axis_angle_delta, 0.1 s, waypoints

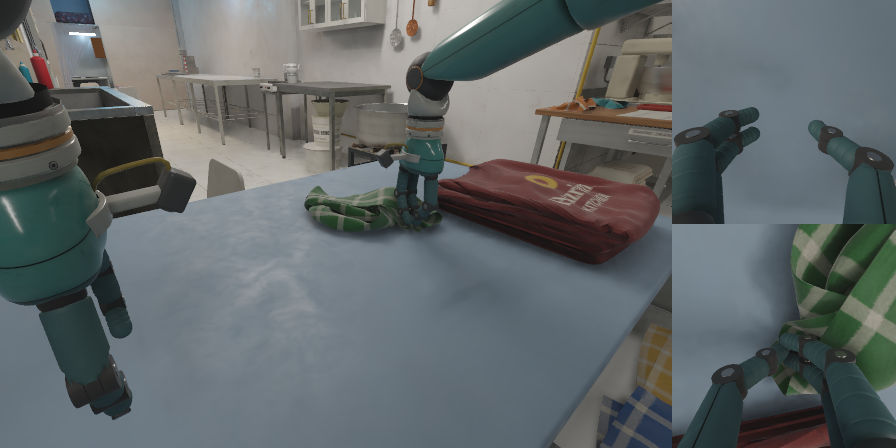R 532 -503 824, -1 0 -100, 97 -24 -1, 0, tips 0 -4 145, 12 4 146, -12 5 147. L 419 -29 885, 10 -3 -99, -99 1 -10, 50, tips 0 34 145, 12 -33 146, -12 -33 147. Base. Head -37 26. Camera 182 -56 1077, 72 -54 -44, -60 -80 0

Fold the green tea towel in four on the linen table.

right position: -0.1 0.1 1.1; rotation: -0.31 -0.17 0.93 0.9; thumb: 0.0 2.4 -1.5; index: 0.0 -1.7 -0.9; middle: 0.0 -2.0 -1.1
left position: 0.0 0.0 0.0; rotation: -0.23 -0.39 -0.89 0.2; gripper: 5.0; thumb: 0.0 0.0 0.0; index: 0.0 0.0 0.0; middle: 0.0 0.0 0.0
base: -0.1 0.0 0.0
head: 0.3 0.2
